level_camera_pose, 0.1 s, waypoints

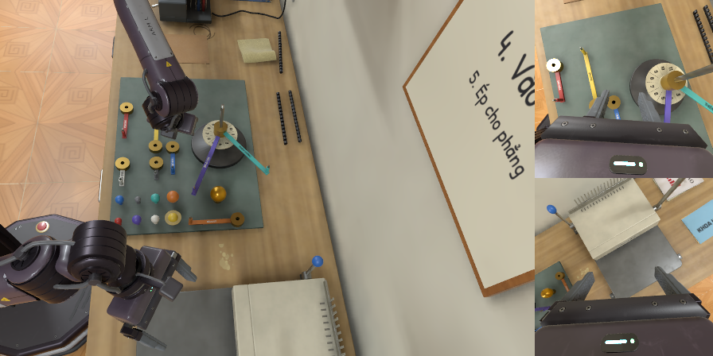R -46 704 141, 45 88 -16, -32 -1 -95, 110. L -96 866 651, 11 87 49, 98 0 -22, 52. Base. Camera 984, 14 85 50, 99 -16 0
R489676285545588484468499405110 L476716413511587549598500478052 B500500500

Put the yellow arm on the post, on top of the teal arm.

R488676285545588484468499405110 L470718412492587549599500516052
